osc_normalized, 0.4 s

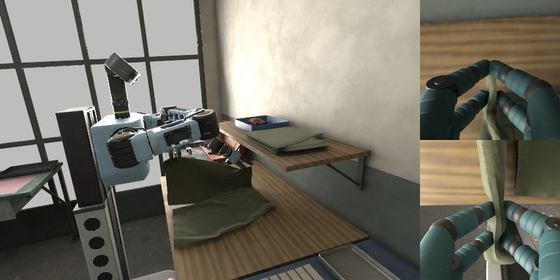R 245 94 239, 0 -1 -100, 0 -100 1, 1, tips 18 0 130, 19 17 130, -19 16 130, -19 -1 130. L 632 99 130, 76 -7 -64, -9 -100 0, 0, tips 19 4 131, 19 -5 133, -19 -6 132, -19 10 131. Base. Camera 162 -944 589, 24 94 -25, 96 -27 -8

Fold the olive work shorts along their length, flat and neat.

[-0.003, 0.113, 0.001, 0.000, 0.000, 0.000, 1.00, 0.000, 0.000, 0.000, 0.000, 0.000, 0.000, 0.000, 0.000, 0.000, 0.000, 0.000, 0.000, 0.000, 0.113, -0.005, 0.000, 0.000, 0.000, 1.00, 0.000, 0.000, 0.000, 0.000, 0.000, 0.000, 0.000, 0.000, 0.000, 0.000, 0.000, 0.000, 0.007, -0.122, 0.000]
